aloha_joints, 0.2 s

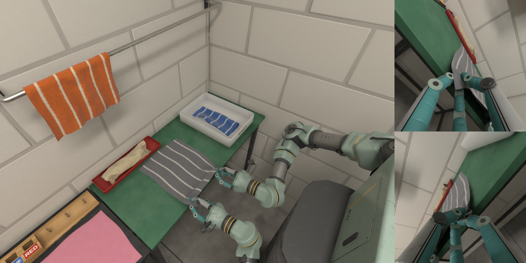R joints 56 28 -111 115 7 -121 -32, 523 -102 843, 99 0 -14, -14 0 -99, 6, tips 0 5 144, -14 7 137, -11 -7 144. L joints 13 18 -54 113 -30 -74 -91, 525 77 842, 99 0 -14, 14 0 99, 0, tips 0 8 148, 5 -4 147, -5 -5 148. Torso joints 349. Base. Camera 260 355 1625, 44 -54 -72, -79 -61 -3
[0.227, 0.321, -0.941, 1.978, -0.521, -1.289, -1.589, 0.00, 0.000, 0.008, 0.148, 0.005, -0.004, 0.147, -0.005, -0.005, 0.148, 0.970, 0.485, -1.931, 2.015, 0.118, -2.105, -0.552, 0.04, 0.000, 0.005, 0.144, -0.014, 0.007, 0.137, -0.011, -0.007, 0.144, 0.349, 0.000, 0.000, 0.000]

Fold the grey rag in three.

[0.218, 0.324, -0.948, 1.971, -0.558, -1.278, -1.567, 0.05, 0.000, 0.026, 0.146, 0.020, -0.012, 0.144, -0.020, -0.012, 0.144, 0.958, 0.484, -1.936, 2.009, 0.097, -2.116, -0.544, 0.04, 0.000, -0.027, 0.147, 0.016, 0.015, 0.144, -0.020, 0.008, 0.144, 0.349, 0.000, 0.000, 0.000]
